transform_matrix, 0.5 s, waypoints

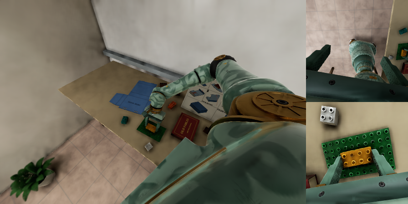R 359 -241 33, -12 33 -94, 94 33 0, 62. L 469 204 439, 0 -1 -100, 0 -100 1, 110. Base. Head -41 49. Camera 132 -52 593, 50 -44 -75, -66 -75 0
right matrix: -0.309 0.944 -0.118 0.359 0.884 0.331 0.330 -0.241 0.351 -0.002 -0.937 0.033; gripper: 0.062
left matrix: 1.000 0.000 0.000 0.469 0.000 -1.000 -0.006 0.204 0.000 0.006 -1.000 0.439; gripper: 0.110
base: 0.000 0.000 0.000
head: -0.720 0.849

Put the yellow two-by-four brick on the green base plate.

right matrix: -0.309 0.944 -0.119 0.359 0.884 0.331 0.330 -0.242 0.351 -0.003 -0.937 0.021; gripper: 0.052
left matrix: 1.000 0.001 0.000 0.469 0.001 -1.000 0.000 0.204 0.000 0.000 -1.000 0.439
